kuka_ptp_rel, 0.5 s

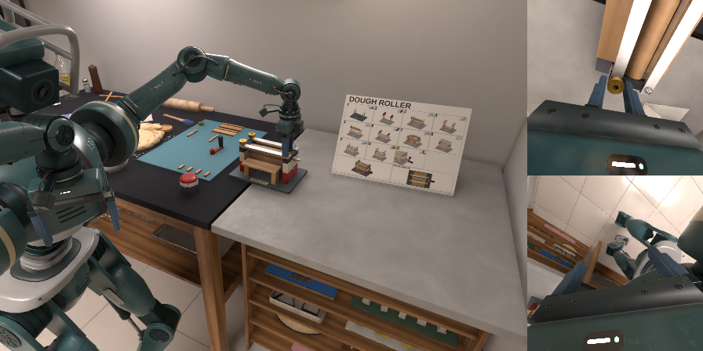R joints 152 40 -104 140 -37 77 -36, 199 -120 1133, 0 -1 -100, -84 -54 1, 110. L joints -49 141 15 62 -39 73 159, 533 464 1041, -1 0 -100, 25 97 0, 30. Torso joints 403. Base. Camera 637 -556 1573, -15 84 -52, 98 18 0

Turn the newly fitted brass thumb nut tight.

R: PTP_REL {A1 0.06, A2 0.06, A3 0.06, A4 -0.05, A5 0.09, A6 0.11, A7 -0.04}
L: PTP_REL {A1 -0.43, A2 -1.93, A3 3.71, A4 0.43, A5 -4.06, A6 1.18, A7 -14.61}
L: GRIP(0.1)
